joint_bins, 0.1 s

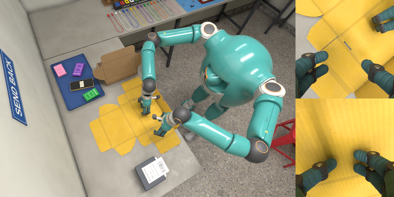R joints 97 46 -72 88 81 -82 -15, 560 -89 20, 13 3 -99, 20 98 6, 24, tips 0 -21 144, 12 21 146, -12 21 147. L joints 105 55 -73 94 -86 73 -70, 558 71 115, 18 -25 -95, -68 -73 6, 50, tips 0 34 146, 12 -33 147, -12 -33 147. Torso joints 433. Base. Camera 793 280 956, -28 -40 -88, -87 50 5

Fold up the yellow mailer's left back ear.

128 128 128 128 128 128 128 84 128 128 128 128 128 128 128 128 128 127 126 129 116 133 130 130 102 128 128 128 128 128 128 128 128 128 128 128 128 128
